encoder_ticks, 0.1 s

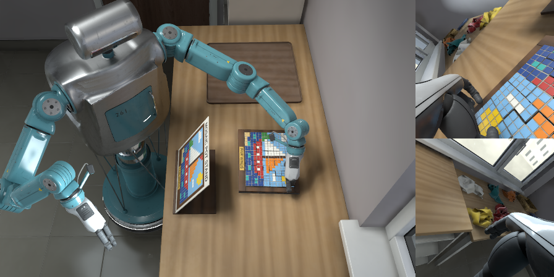R joints 48 56 -13 124 56 -101 36, 474 -330 230, 0 0 -100, 100 0 0, 96, tips 15 -12 123, 21 106 124, 4 106 125. L joints 78 31 -74 35 -76 53 125, 668 314 24, 2 3 -100, -72 70 1, 31, tips 17 -16 109, 16 -78 108, 7 -45 63. Torso joints 289. Base. Camera 1015 -354 1299, -45 36 -82, 65 76 -2
2590,2683,1899,3464,2688,893,2454,96,15,-12,123,21,106,124,4,106,125,2934,2405,1207,2442,1185,2647,3475,31,17,-16,109,16,-78,108,7,-45,63,289,0,0,2048

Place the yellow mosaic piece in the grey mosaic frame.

2591,2683,1899,3464,2688,893,2454,96,15,-12,123,21,106,124,4,106,125,2934,2412,1205,2454,1183,2647,3482,33,17,-13,109,16,-78,108,7,-45,63,289,0,0,2048
